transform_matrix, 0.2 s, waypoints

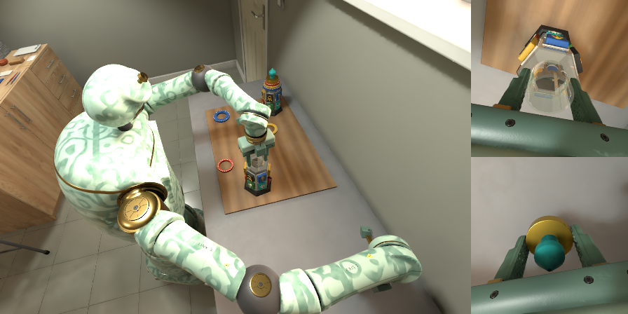R 570 -550 63, -1 -1 -100, 98 -21 -1, 58. L 464 -117 174, 0 2 -100, 100 -6 0, 52. Base. Camera 274 -545 787, 16 61 -78, 92 -38 -11
right matrix: 0.205 0.979 -0.009 0.570 0.979 -0.205 -0.009 -0.550 -0.011 -0.007 -1.000 0.063; gripper: 0.058
left matrix: 0.055 0.998 0.001 0.464 0.998 -0.055 0.018 -0.117 0.018 0.000 -1.000 0.174; gripper: 0.052
base: 0.000 0.000 0.000

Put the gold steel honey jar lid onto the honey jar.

right matrix: 0.205 0.979 -0.008 0.570 0.979 -0.205 -0.008 -0.550 -0.010 -0.007 -1.000 0.063; gripper: 0.048
left matrix: 0.056 0.998 -0.004 0.461 0.998 -0.056 0.014 -0.116 0.013 -0.005 -1.000 0.173; gripper: 0.042
